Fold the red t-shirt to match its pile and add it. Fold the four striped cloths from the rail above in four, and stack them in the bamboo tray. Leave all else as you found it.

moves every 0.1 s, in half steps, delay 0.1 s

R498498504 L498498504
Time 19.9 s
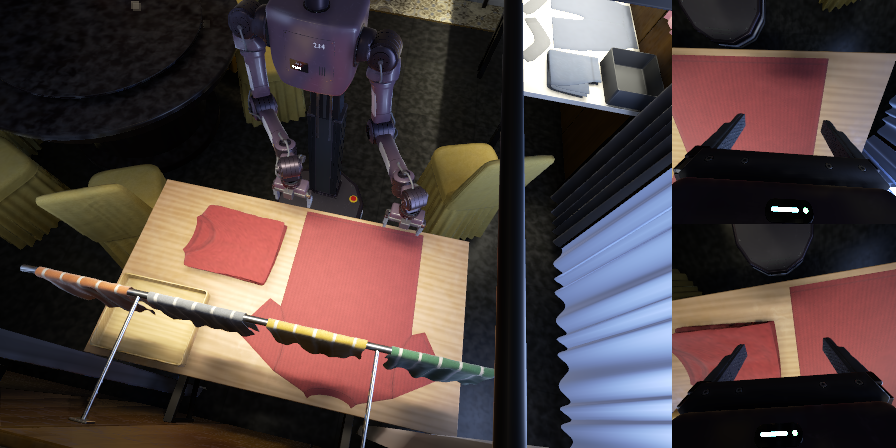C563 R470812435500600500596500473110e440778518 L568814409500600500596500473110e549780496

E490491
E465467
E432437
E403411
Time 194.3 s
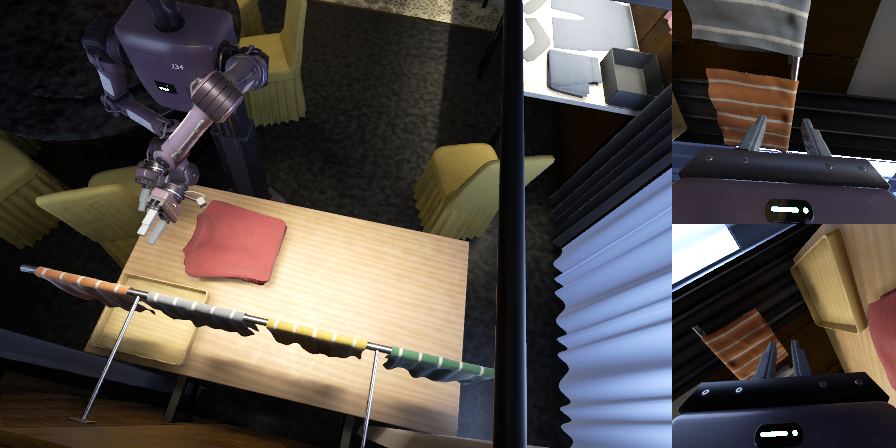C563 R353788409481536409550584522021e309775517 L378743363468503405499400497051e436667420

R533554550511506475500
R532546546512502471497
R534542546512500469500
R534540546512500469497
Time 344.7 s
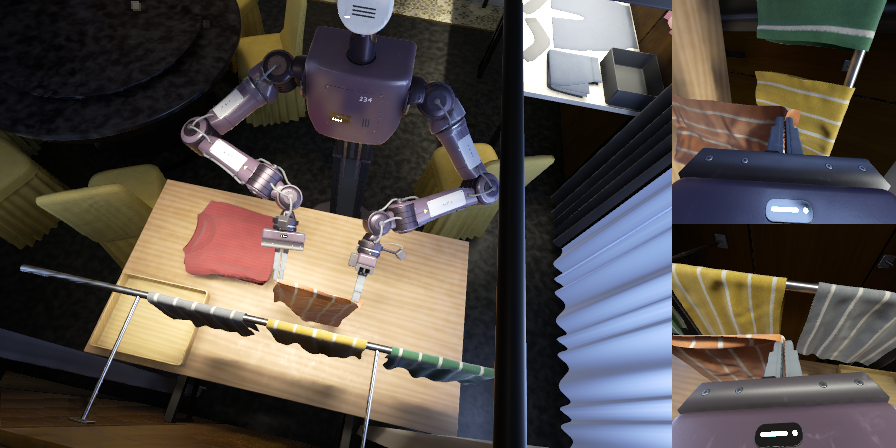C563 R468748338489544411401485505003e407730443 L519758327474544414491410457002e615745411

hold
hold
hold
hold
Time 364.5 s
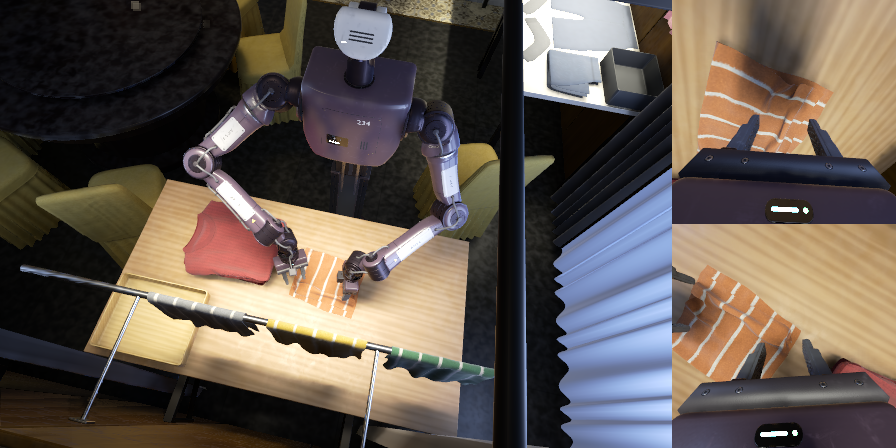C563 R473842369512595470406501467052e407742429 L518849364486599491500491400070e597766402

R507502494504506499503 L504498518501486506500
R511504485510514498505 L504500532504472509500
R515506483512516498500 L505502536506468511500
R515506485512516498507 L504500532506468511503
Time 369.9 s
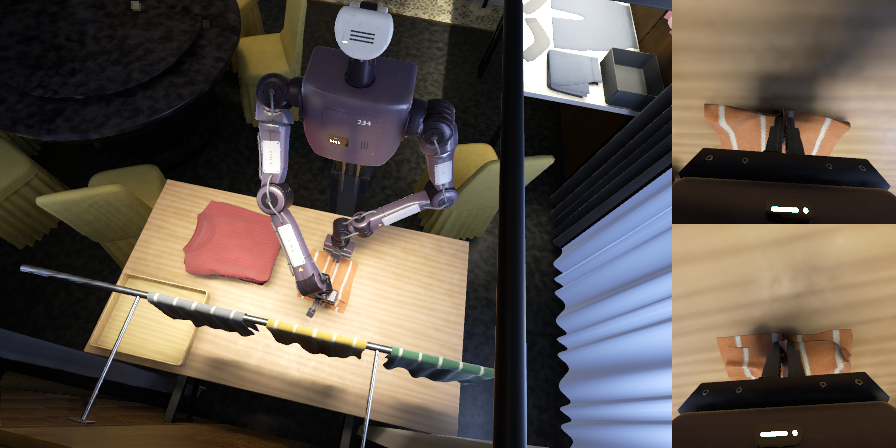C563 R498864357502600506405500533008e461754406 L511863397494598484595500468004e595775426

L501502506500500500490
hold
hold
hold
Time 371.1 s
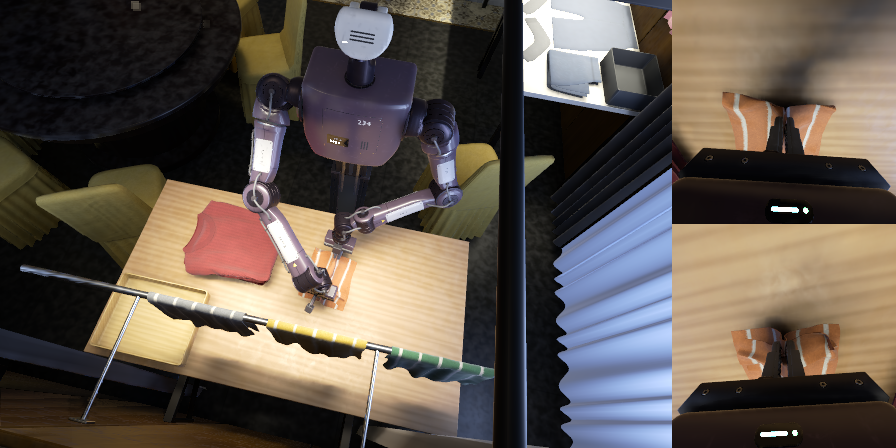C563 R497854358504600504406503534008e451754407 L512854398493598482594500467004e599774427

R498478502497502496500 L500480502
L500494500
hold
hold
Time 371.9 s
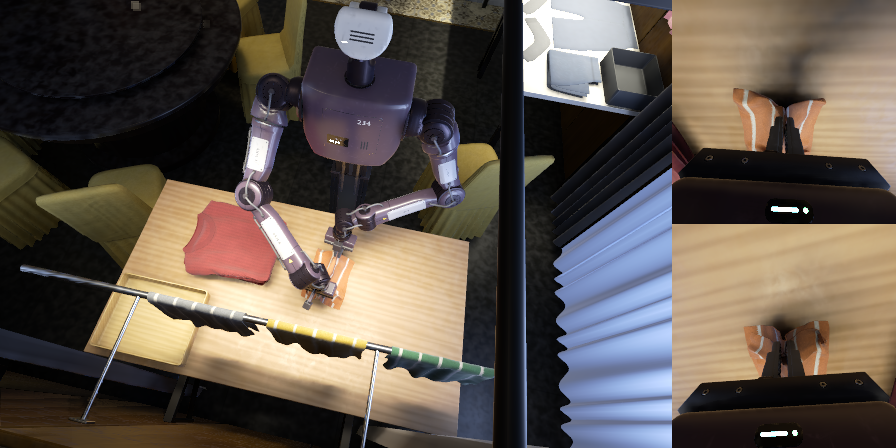C563 R497849358507600501407506535008e445754408 L512849398492598480594500465004e601773427

R482444504483522485500 L510444490491520504500
R482444504485522485500 L510446490491522504500
R482458504487524486500 L511460485490524500500
R482472504489526488500 L512472481491526498500
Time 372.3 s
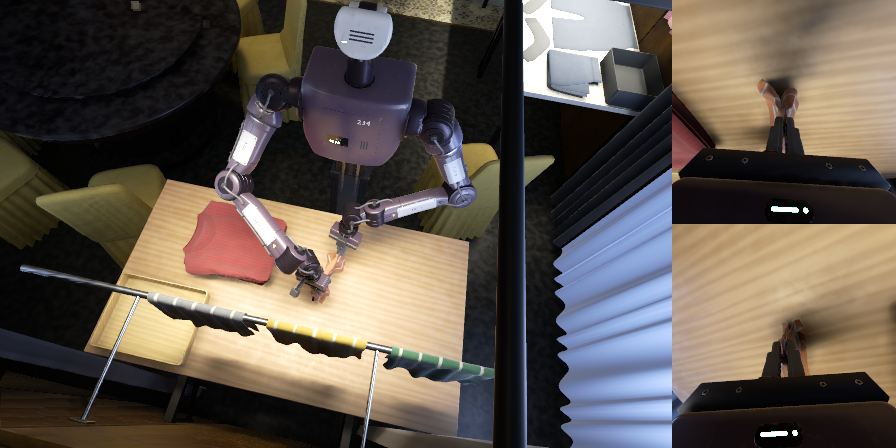C563 R493838358516598486415521548008e429754416 L514838395486596475587500450004e609769424

R480478504491526487500 L512476479493526497500e511492496
R482478504491526487500 L512478481493526495500e509492494
R482478504489528488500 L512478479493528495500e509492496
R481478506489528488500 L512478481493528495500e508494498
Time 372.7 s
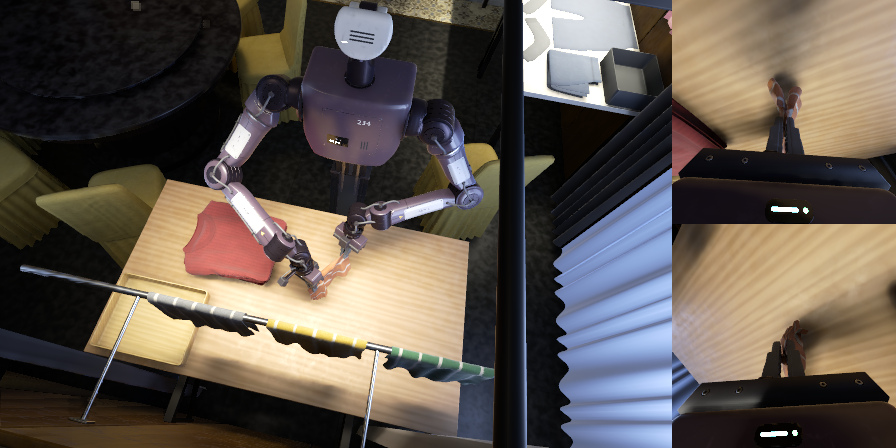C563 R489833359521594475429532563008e420754425 L517833390483595472574494434004e612766422

R480478504492526489500 L509480476491528494500
R482480502492526491500 L506482468488528490500
R484482499490526492500 L505482464487528488500
R484482499492526491500 L507482464487528488500
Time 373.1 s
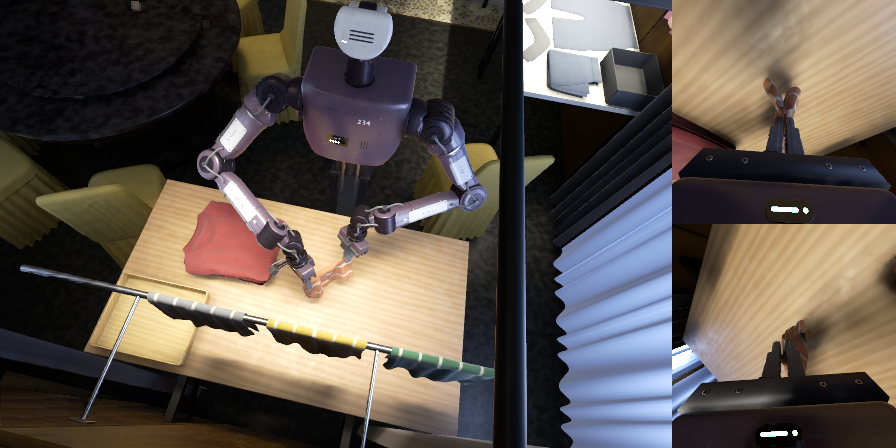C563 R485828359522591464447542573008e413754434 L519828383482593469558484420004e614765419

R484480499492526491500 L505480466486528491500
R482480500490528492500 L505480466486528491500
R484478499488528492500 L502478461483526489500
R487474495486526493500 L497474458479526488500
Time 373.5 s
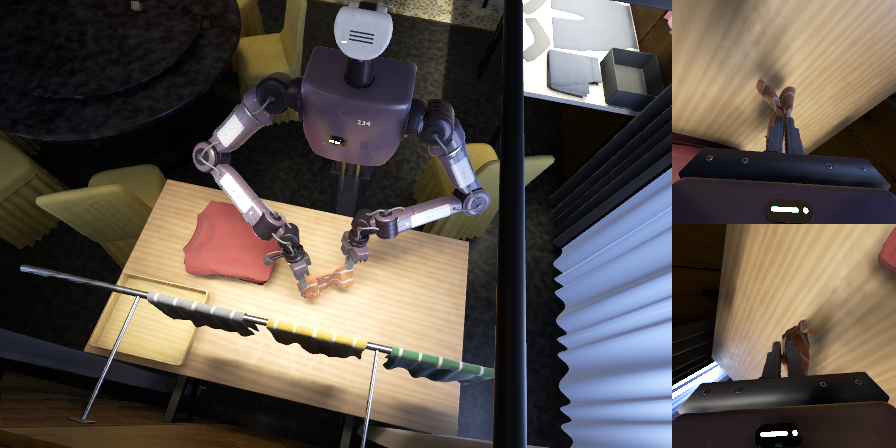C563 R481824358519586454466550580008e409753441 L520824375482591463537471412004e614762413

R487474495487526495500 L497472454477526488500
R485474495489526494500 L495474454480526490500
R486474493487526495500 L497474454480526490500
R486472493487526495500 L495472454478524490500
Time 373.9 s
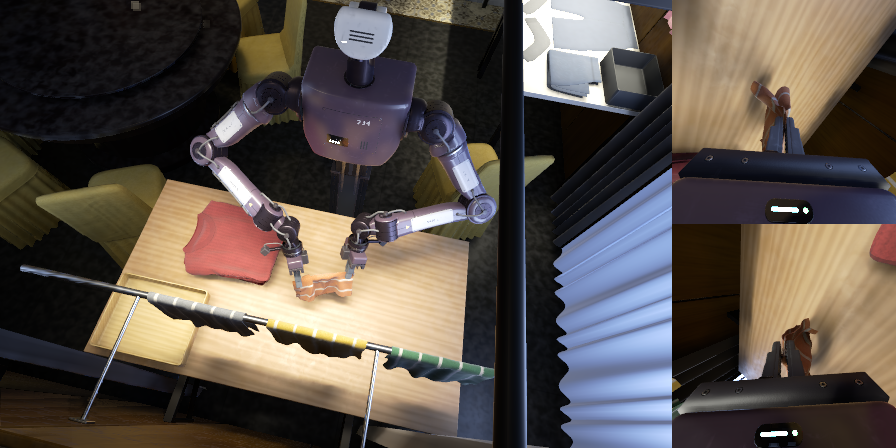C563 R477818357513581442485559579006e407752446 L518818364481586452516455412004e615756403

R488466492487524497500 L494466452476524493500
R491460487485524499500 L490460451474522495500
R491458486485524499500 L490458451475520497500
R491458486485522499500 L488458451475520497500e500450461
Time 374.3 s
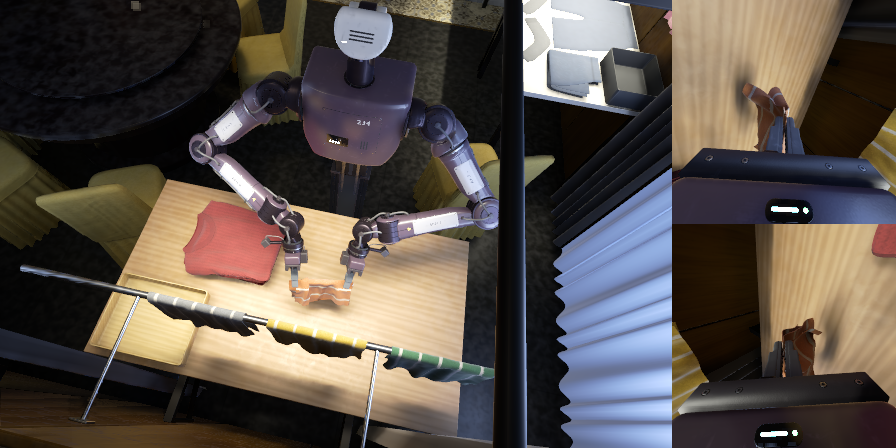C563 R475811354503574433502567574004e406751448 L517811353476577440499438421004e616746393

R491458486485522499500 L488456451475522497500
R492460489487520499500 L489460455477520499500
R495474495492512500500 L495476475485512499500
R498492500496504501500 L499490494
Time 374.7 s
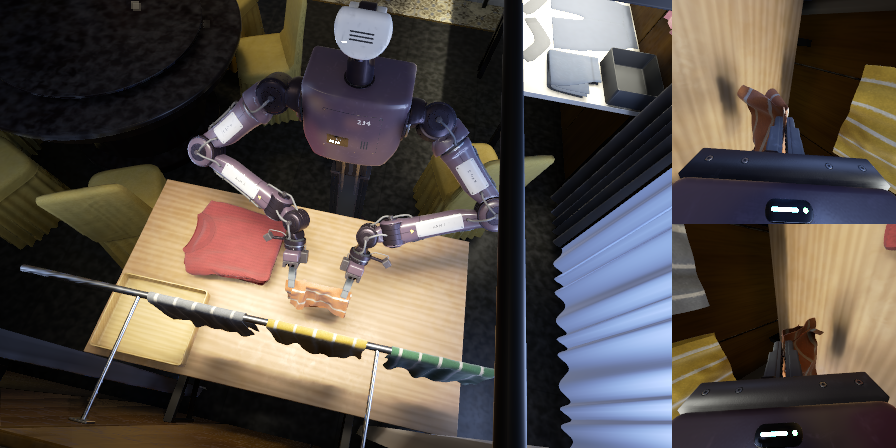C563 R473802351493567427513574566004e406750445 L514802342468566432487426434004e617736386

hold
hold
hold
hold
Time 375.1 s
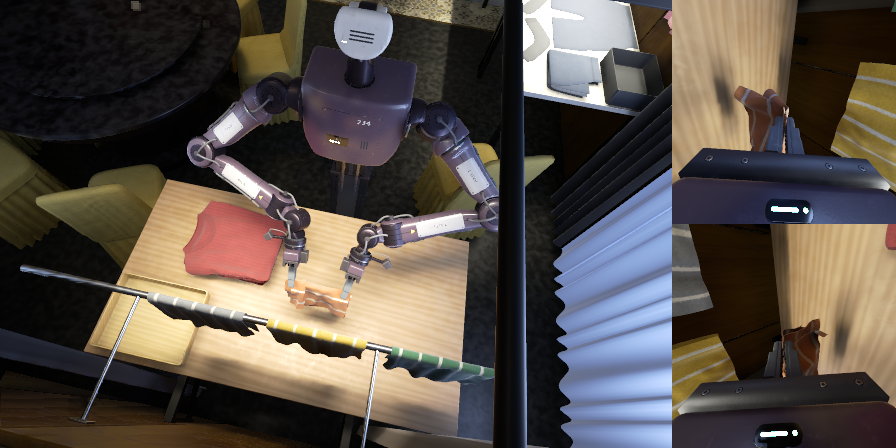C563 R473802351492567426514574566004e405749444 L514802342468566432486426435004e617735386

L500500502
B500497500
B500492500
B500485500
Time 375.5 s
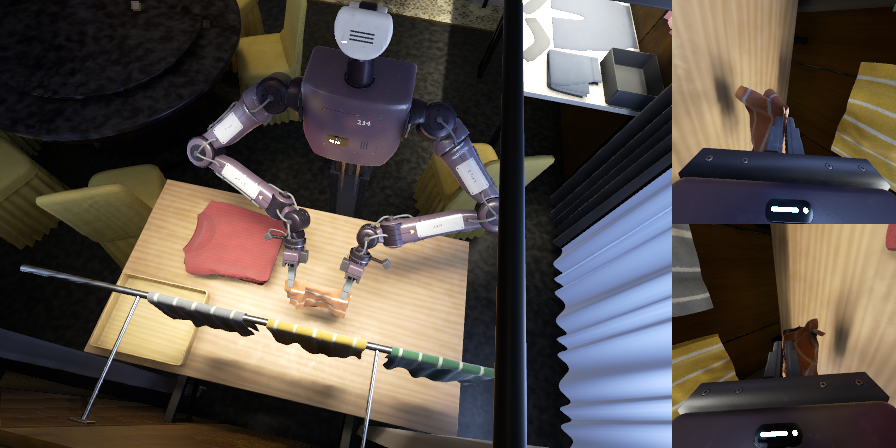C563 R472802351492567426513574566004e405749444 L513802342468566432486426435004e616735386

B500478500
B500472500
B501467500
B501461499
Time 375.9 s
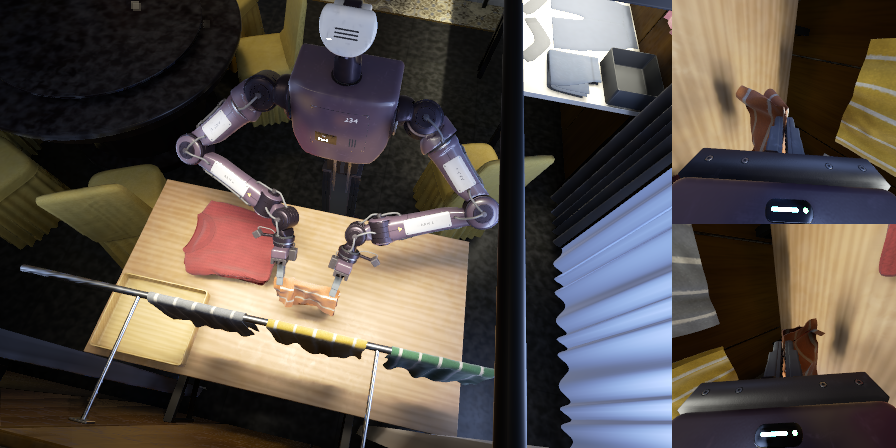C563 R461802353492567426514574566004e396749446 L503802344468566432486426435004e607735388

B500456499
B500452500
B501449500
R499498504 B501445500
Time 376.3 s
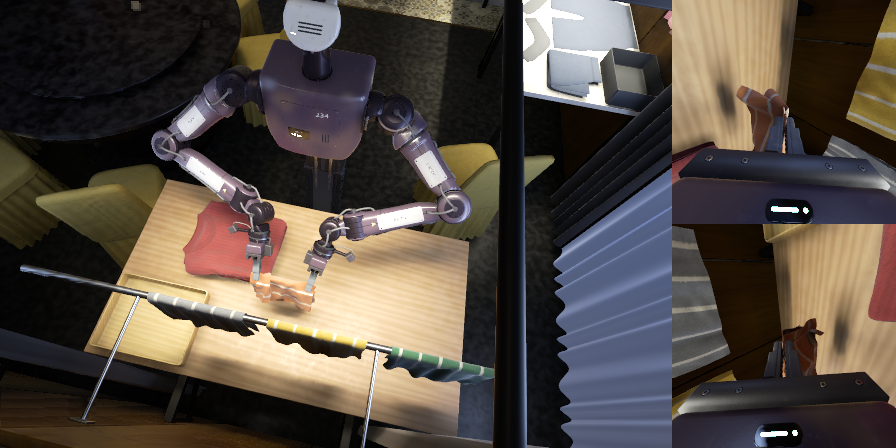C563 R442802357492567426514574566004e377749450 L483802348468566432486426435004e588735391

B501441499
B501439499
B500438500
B500437500
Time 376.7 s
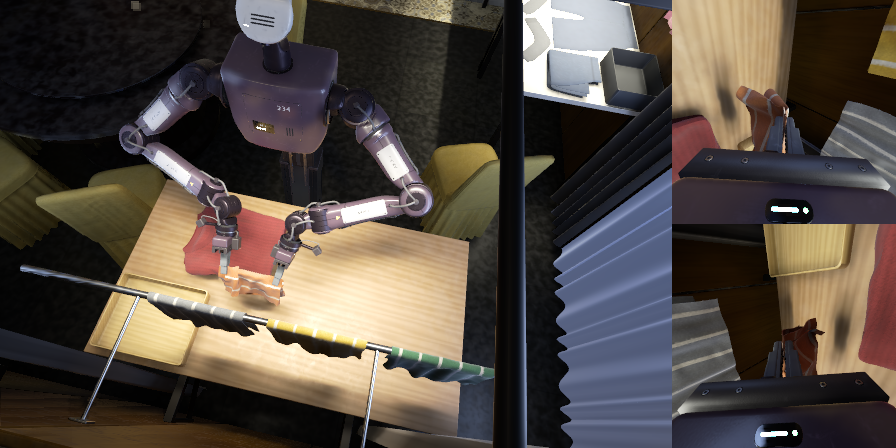C563 R415802362492567426514574566004e352749455 L456802353468566432486426435004e562735396

B501437499
B501437499
B501438500
B501440500
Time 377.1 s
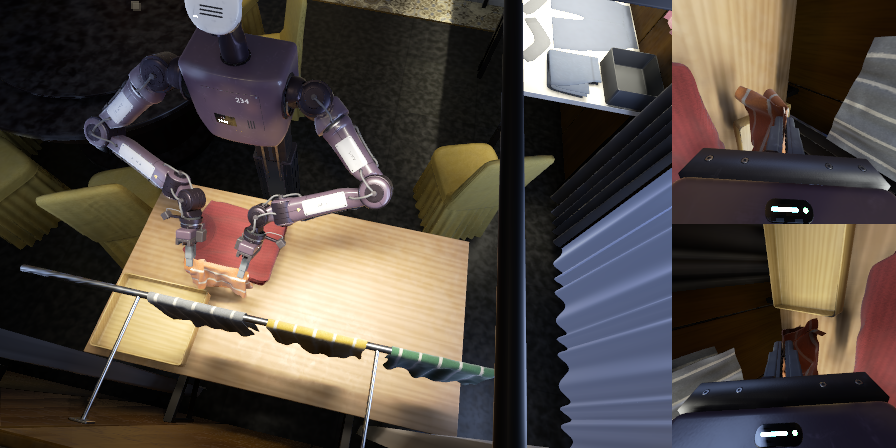C563 R387802368491567426514574565004e324749461 L428802359468566432486426435004e534735402

B501442500
B500445500
B500448500
B500452499
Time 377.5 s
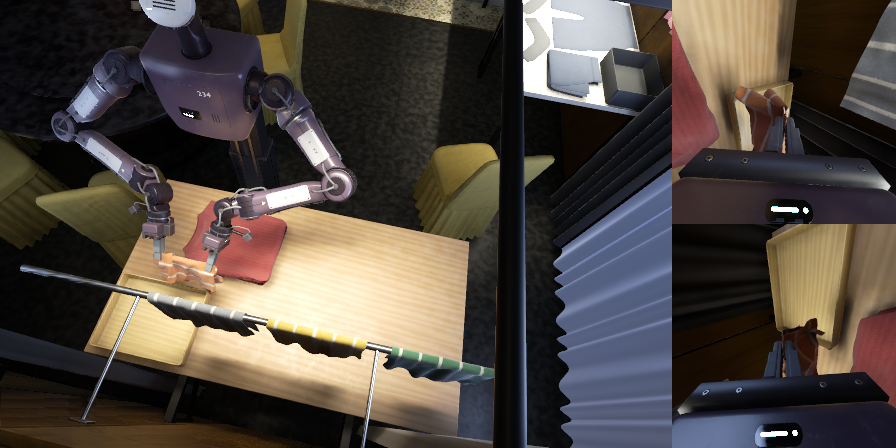C563 R361802373492567426514574565004e298749466 L403802364468566432486426435004e509735407

B501457499
B501462500
B500467500
B500473500
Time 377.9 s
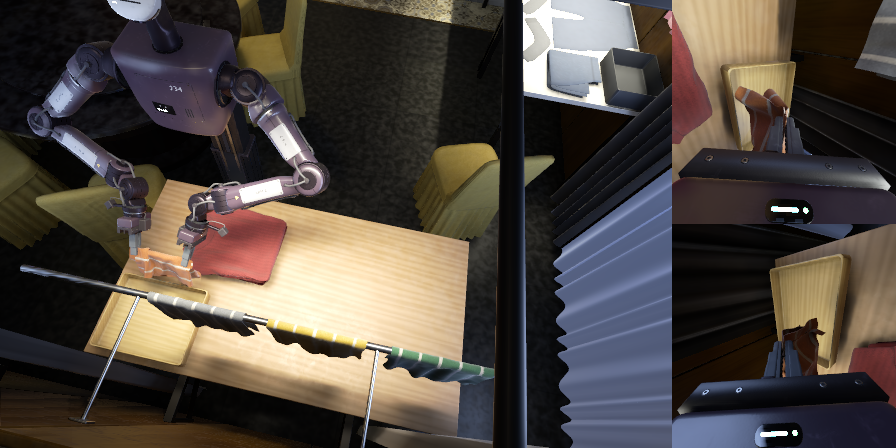C563 R343802377492567426514574565004e279749470 L384802368468566432486426435004e489735410

B500480500
B500486500
B500492500
hold
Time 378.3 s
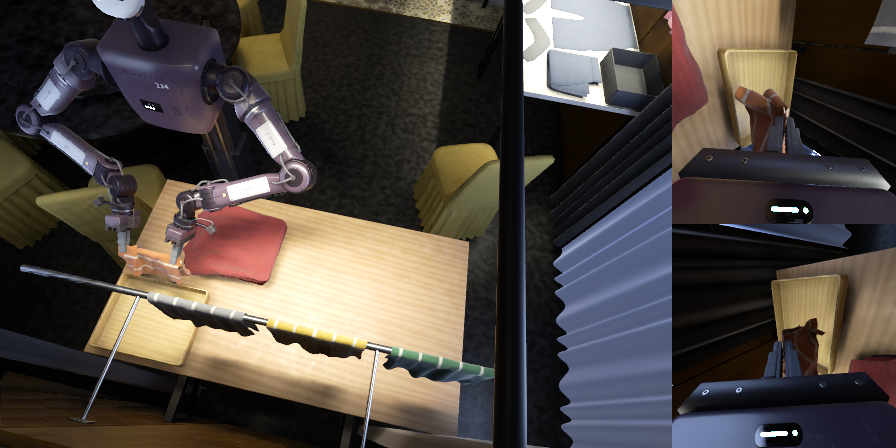C563 R335802379492567426514574565004e269749472 L376802370468566432486426435004e480735413

hold
hold
hold
hold
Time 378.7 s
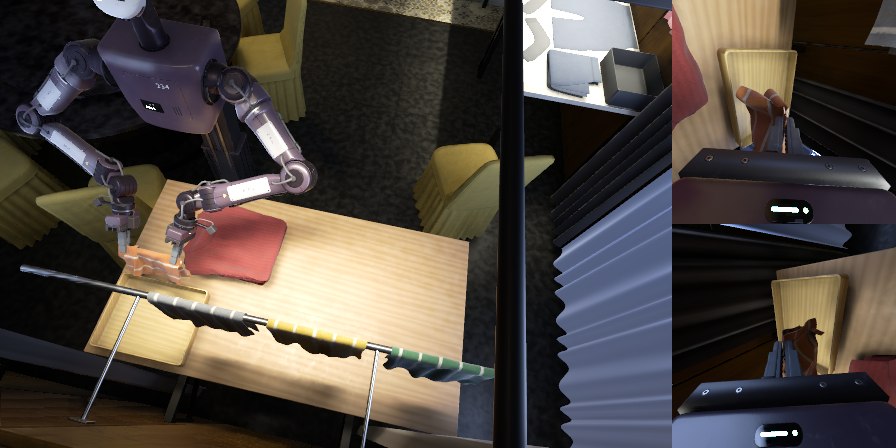C563 R335802378491567426514574565004e268749472 L376802369467566432486426435004e479735413

hold
hold
hold
hold
hold
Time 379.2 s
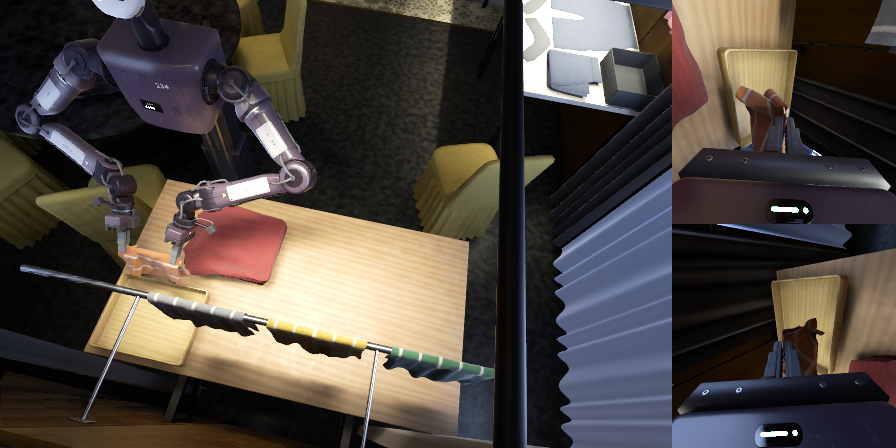C563 R335802378491567426514574565004e268749472 L376802369467566432486426435004e479735413

R495512475 L494512473
R486524446498500500500 L486524444498500500500
R484530434498500500500 L482528434498500500500
R484528434498500500500 L484526436498500500500
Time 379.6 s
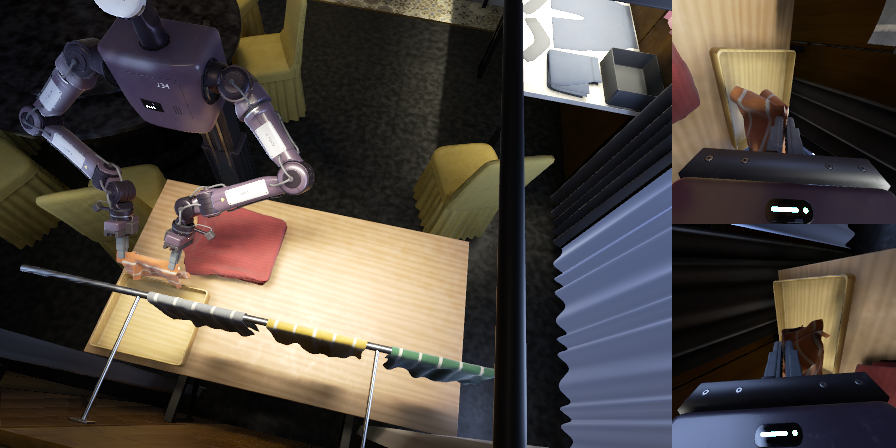C563 R334804372491566426514575565004e271752470 L375805363467565432486425435004e476737411

R484526436 L485524438496500501500
R485524438496500499500 L485526440
R485524440 L485524438496500501500e459508482
R485524438496500501500 L485524438e455506481
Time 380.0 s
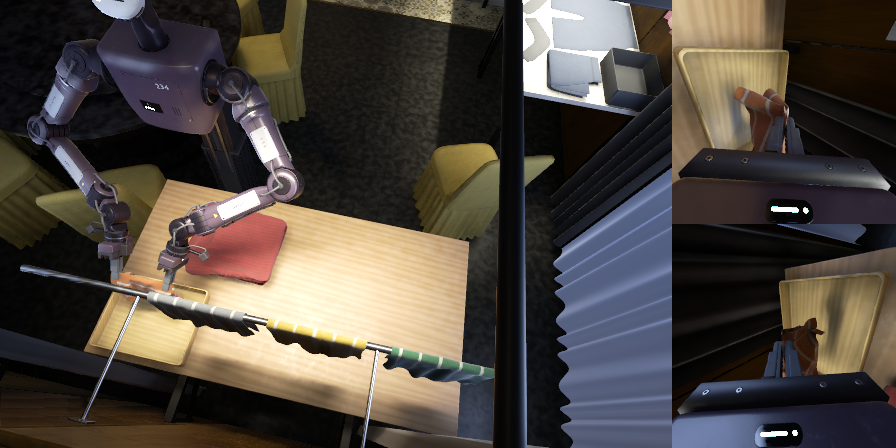C563 R330811357491565425514576564004e276755465 L371811348467564430487424436004e469740408

R485526438 L487526439
R488528441498498500500 L490528441498500500500
R488528443 L490528441496500501500
R488526443496500501500 L488526443
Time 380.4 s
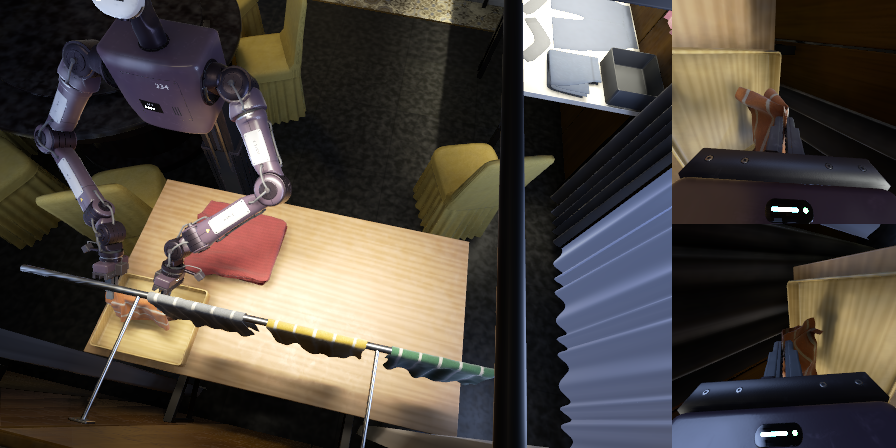C563 R326818342491564424513577563004e283757457 L367818333467563430487423437004e460742405

R488528443 L488528445496500499500
R488528443 L488528445
R488526443498500500500 L490528443498500500500
R488526445496500501500 L490526443498500500500
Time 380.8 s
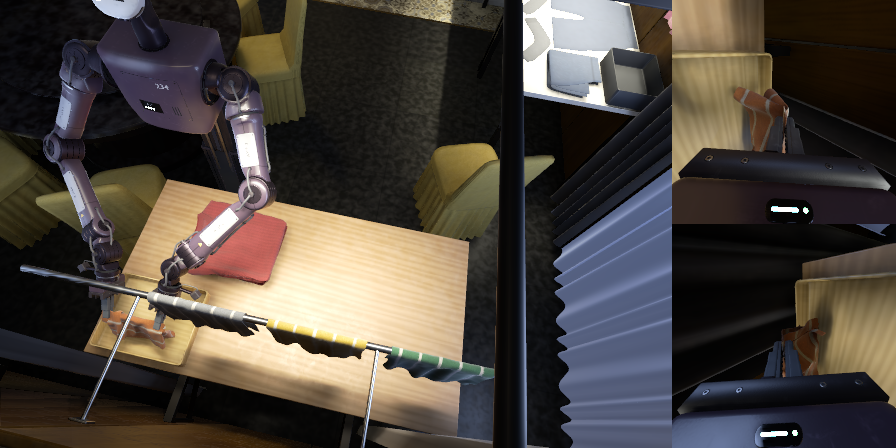C563 R323825329491563423513578561004e292757448 L365825320467561428487422439004e448745404

R491528459 L491530459
R495532477 L495530477498500500500
R497532484 L497530484
R497528486 L497530486
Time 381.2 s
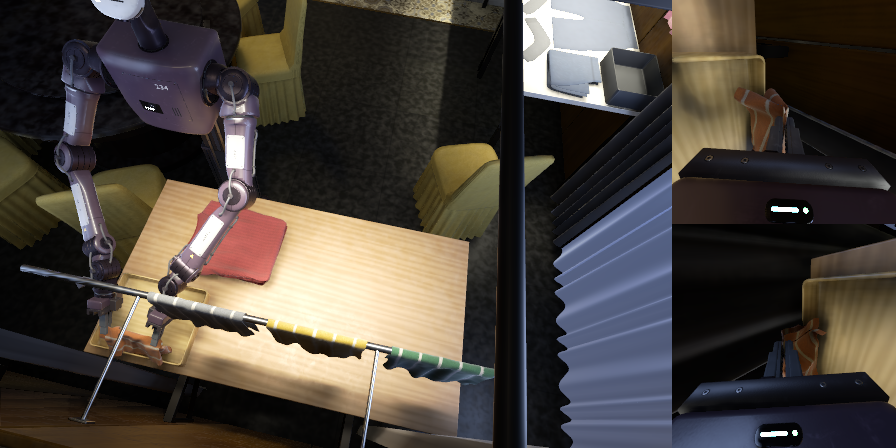C563 R321832318491562422513579560004e304756440 L362832309467561428487421440004e433748405

R500522498502500500500 L502524498502500500500
R501520512504500499500 L504518511
R501516516504500499500 L506516517503500497500
R504514520504500499500 L505514522503500497500
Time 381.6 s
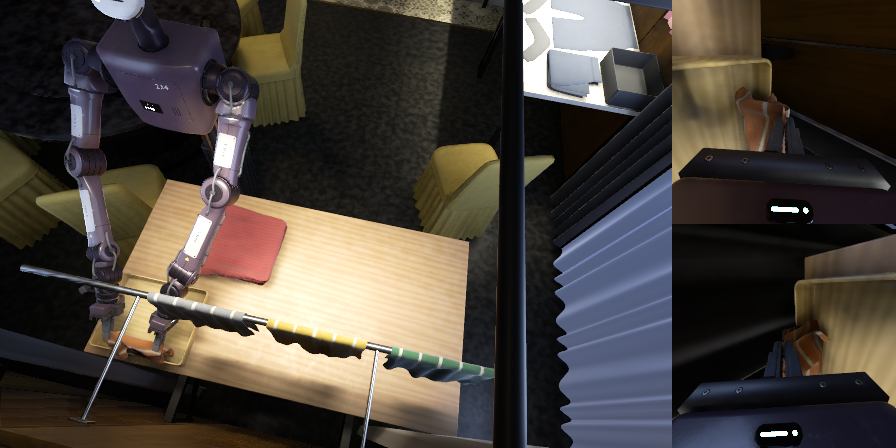C563 R321839317491563422513578561004e313755436 L362839308467562428487422439004e421750409

R506514527508502498500 L508512529508498498500
R506514538510502498500 L510512539510498498500
R509514541510500498500 L511512543509500496500
R509514541512500498500 L511514543511500496500
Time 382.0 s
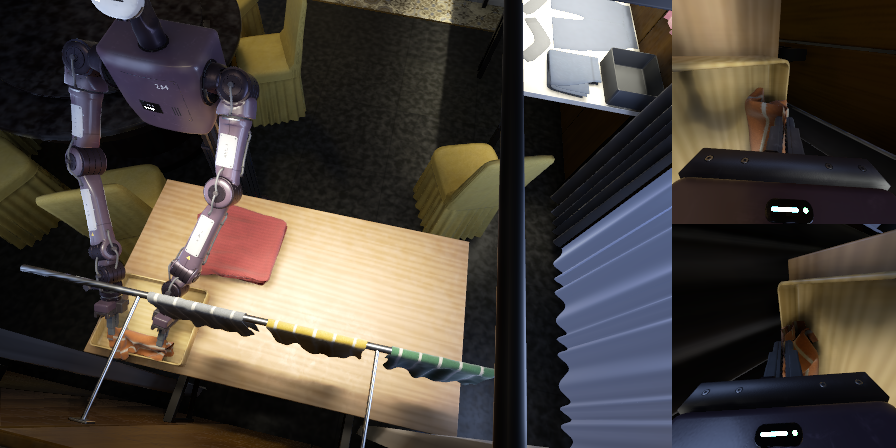C563 R322843322491567426514574566004e311757438 L363843313469566432487426434004e424751409

R509516543512500498500 L509514541511498496500
R507516543512500498500 L509516543511498496500e511498496
R507518543514498497500 L510518545513498495500
R509516541514498497500 L509518543513500495500
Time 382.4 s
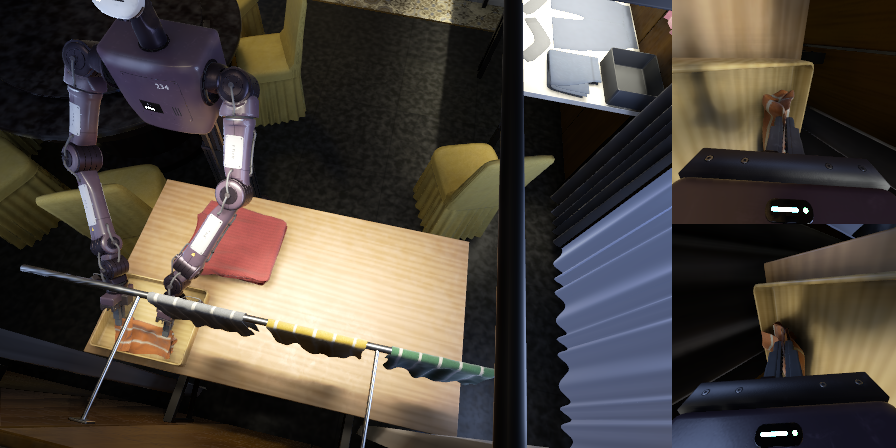C563 R324847331493573433516568572004e306760443 L365847322472573437485432428004e432751408

R509518543514500497500 L511520543513500495500
R509520543516500497500 L509520543515498495500
R509520541516500497500 L511518543515498495500
R509520541516500497500 L509518541515500495500
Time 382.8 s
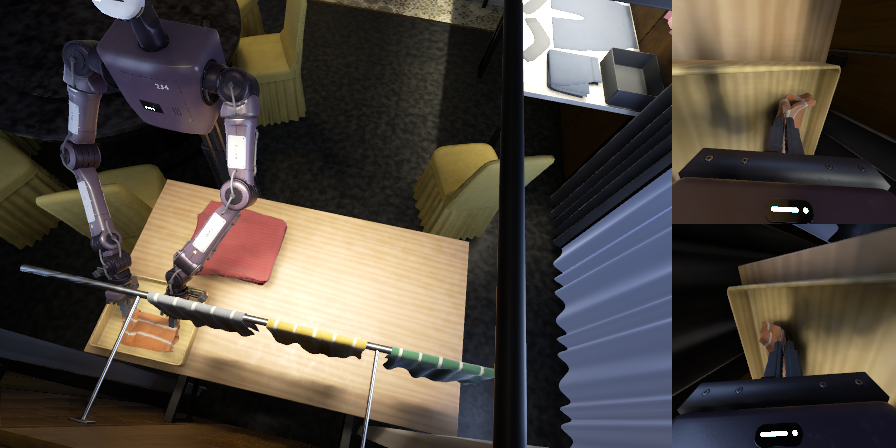C563 R326852340495581441517559579004e303761446 L367852331475580445483441421004e435752408

R506518540514500497500 L508518537513500495500
R507514535514500497500e501498496 L506514536513498495500
R507514535514500497500 L507514535513498495500
R507512531512500498500 L509514533513500495500
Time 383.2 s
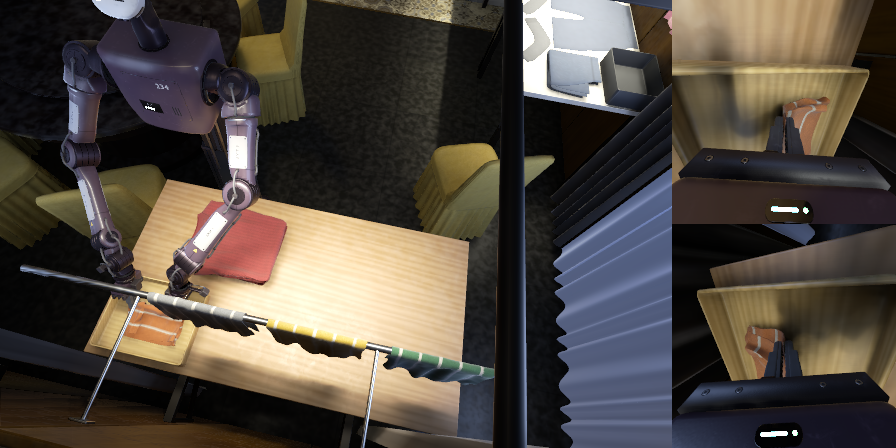C563 R328856348497587451518549585004e302762448 L369856339479586454482450415004e436753409

R505506522508500498500 L505508522
L502500508
hold
hold
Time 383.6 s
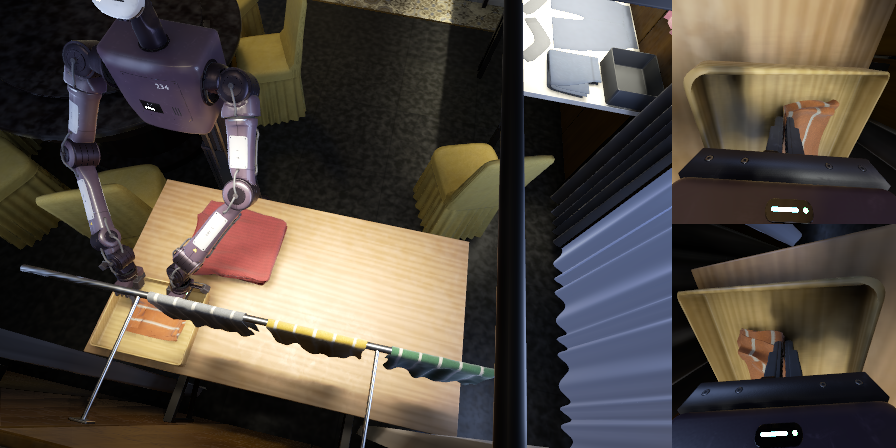C563 R328858352498590456519544588004e301762448 L369858343481589459481456412004e436753409

R500498502
hold
L503496503
hold
L502496502502500500500
hold
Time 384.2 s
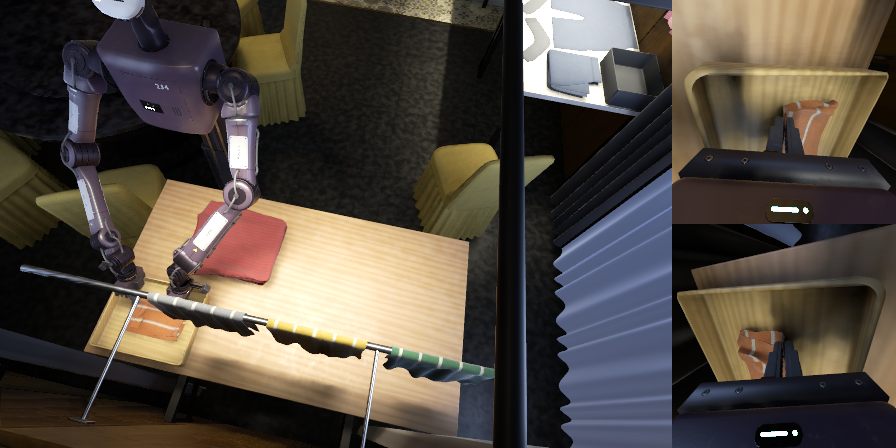C563 R328858352498590456519544588004e301762448 L370858343481589459481456412004e436753409

hold
hold
R500498502500500500505 L501498504500500500510
L501498504500500500506
R500496502
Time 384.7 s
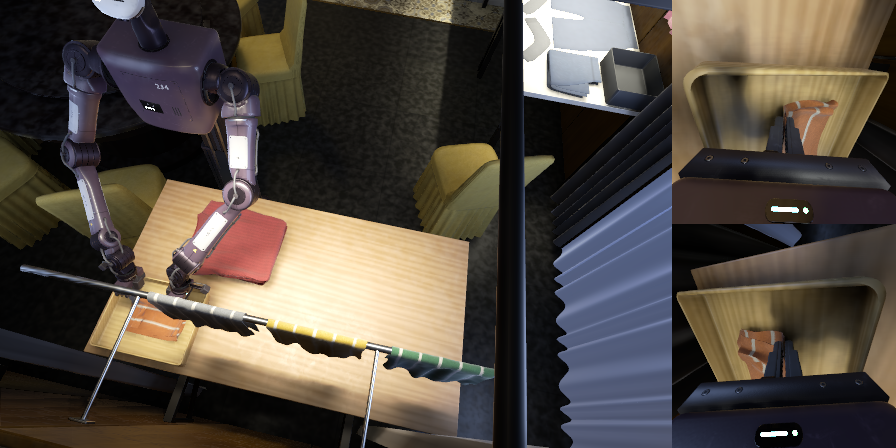C563 R328858352498590456519544588004e301762448 L370858343481589460481456412004e436753409

hold
hold
L501496504500500500497
hold
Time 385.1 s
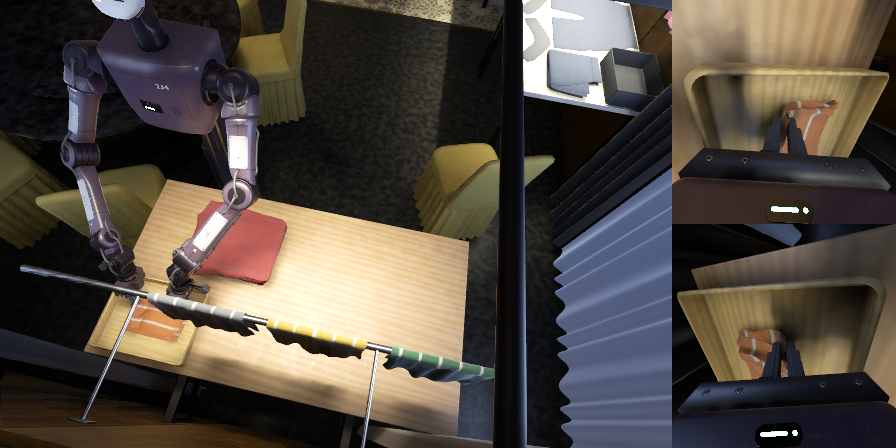C563 R328858352498590456519544588008e301762448 L370858343481590460481456412004e436753409

L502498502498500500505
R501496504500500500508 L502498502498500500512
R501494506 L501496506500500500500
R502494508500500500514 L501492506500500500518
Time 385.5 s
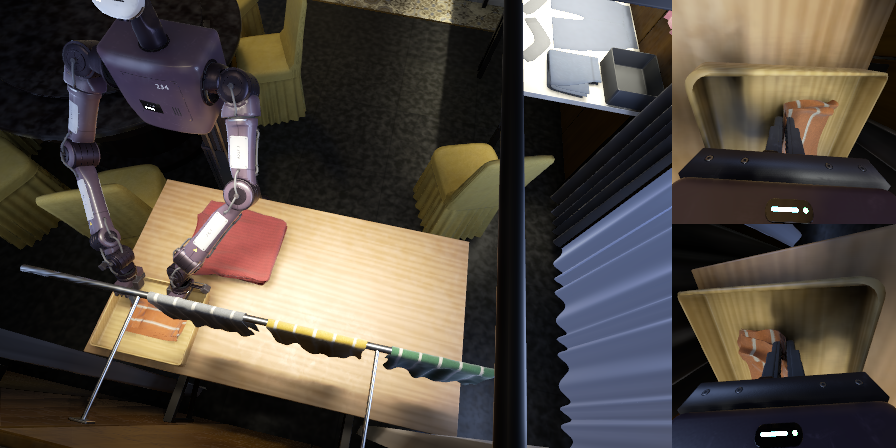C563 R328858352498590456519544588008e301762448 L370858343481589459481456412011e436753409

R502494508 L501492506
R502494508500500500504 L504494507
R505492515 L504492518
R507490525 L506492527
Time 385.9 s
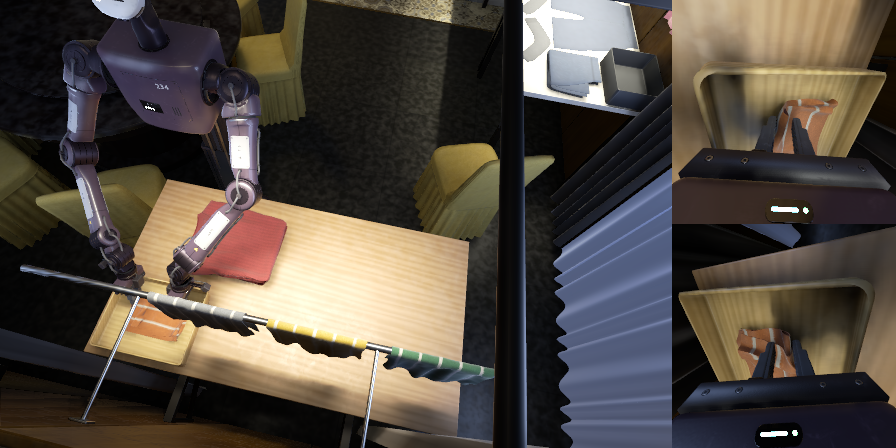C563 R329857353498590456519544588025e300763449 L370857345481589459481456412022e438753409

R505488532 L509490531
R507486533498500500504 L507484531500500500506
R506476529494500501500 L506474529496500501500
R506462527490500502508 L506462527490500502514e538486496
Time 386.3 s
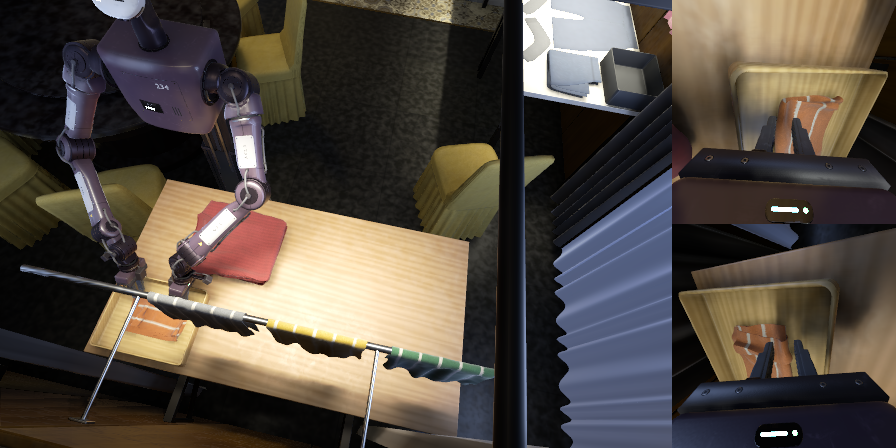C563 R330854360498589455519545588029e295764455 L371854351481589459481455412022e445753409

R505438522482500504500 L505440525482500504500
R505420522477500505506 L504418520477500505506
R505410522475500505500 L505410522475500505500
R505418522477500505500 L505418522477500505500
